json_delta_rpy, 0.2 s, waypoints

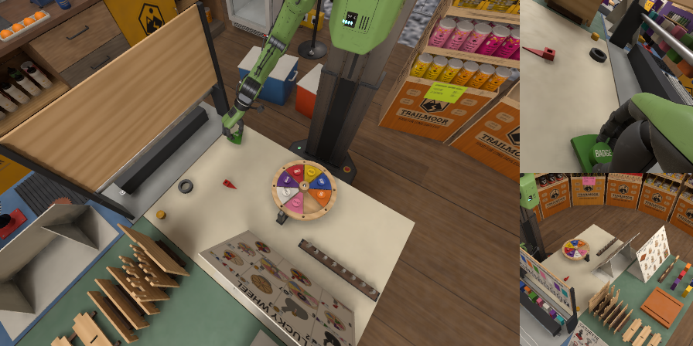R 391 -318 29, 1 0 -100, 87 -50 1, 22, tips 14 26 125, 25 63 126, 6 63 125, -10 40 62. Base. Camera 839 143 849, -36 -29 -89, -52 85 -6

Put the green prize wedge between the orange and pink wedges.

{"arm": {"position": {"x": 12.9, "y": 9.3, "z": 22.9}, "rotation": {"roll": -0.5, "pitch": -0.1, "yaw": 0.5}, "grip": 0.07, "thumb": {"thumb_x": 1.5, "thumb_y": 12.8, "thumb_z": -2.7}, "index": {"index_x": -1.3, "index_y": -8.3, "index_z": -2.2}, "middle": {"middle_x": -0.9, "middle_y": -5.1, "middle_z": -2.2}, "ring": {"ring_x": 0.0, "ring_y": 0.0, "ring_z": -2.2}}, "base": {"forward": -0.2, "left": 0.0, "turn_left": 0.0}}
